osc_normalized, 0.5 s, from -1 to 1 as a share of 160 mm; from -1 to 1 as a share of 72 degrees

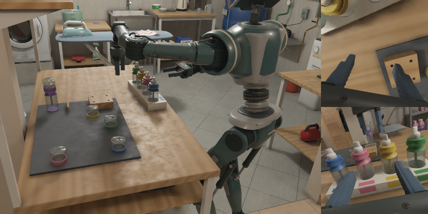R 422 103 125, 39 92 -8, 92 -39 -1, 70. L 526 342 160, 1 0 -100, -56 83 -1, 68. Base. Camera -602 1170 639, 64 -63 -44, -69 -72 3

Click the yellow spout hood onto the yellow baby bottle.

[-0.005, 0.003, 0.001, 0.000, 0.000, 0.000, -0.27, -0.188, 0.476, -0.161, 0.000, 0.002, 0.280, -0.24, 0.000, 0.000, 0.000]
